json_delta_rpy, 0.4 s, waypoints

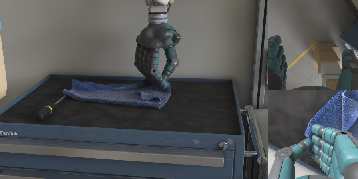R 355 -771 46, 0 -1 -100, 12 99 -1, 0, tips 0 -15 180, 43 7 183, 14 7 183, -14 7 183, -43 7 183. L 653 241 98, 0 0 -100, 0 -100 0, 156, tips 0 97 180, 43 -93 183, 14 -93 183, -14 -93 183, -43 -93 183. Camera -586 -41 407, 79 -53 -32, -56 -82 -3

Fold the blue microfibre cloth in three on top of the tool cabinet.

{"right": {"position": {"x": 1.0, "y": 0.6, "z": -8.0}, "rotation": {"roll": -0.4, "pitch": 0.3, "yaw": -0.8}, "thumb": {"thumb_x": 0.0, "thumb_y": 29.6, "thumb_z": -16.2}, "index": {"index_x": 0.0, "index_y": -12.2, "index_z": -5.4}, "middle": {"middle_x": 0.0, "middle_y": -12.2, "middle_z": -5.4}, "ring": {"ring_x": 0.0, "ring_y": -12.2, "ring_z": -5.4}, "little": {"little_x": 0.0, "little_y": -12.2, "little_z": -5.4}}, "left": {"position": {"x": -0.4, "y": 0.2, "z": 0.2}}}
